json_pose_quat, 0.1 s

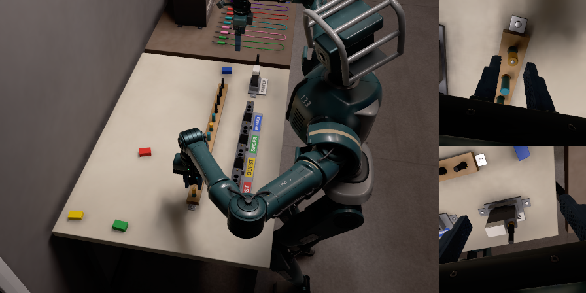R 379 -409 1055, 0 0 -100, 0 -100 0, 110. L 427 239 937, 1 0 -100, 100 1 1, 30. Base. Camera 217 989 1995, 11 -65 -75, -98 -18 1
{"right": {"position": [0.379, -0.409, 1.055], "rotation": [0.001, -1.000, -0.001, 0.002], "gripper": 0.110}, "left": {"position": [0.427, 0.239, 0.937], "rotation": [0.002, 0.705, 0.709, 0.004], "gripper": 0.030}, "base": [0.000, 0.000, 0.000]}

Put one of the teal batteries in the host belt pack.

{"right": {"position": [0.379, -0.409, 1.056]}, "left": {"position": [0.427, 0.239, 0.922], "rotation": [0.005, 0.705, 0.710, 0.002], "gripper": 0.000}}
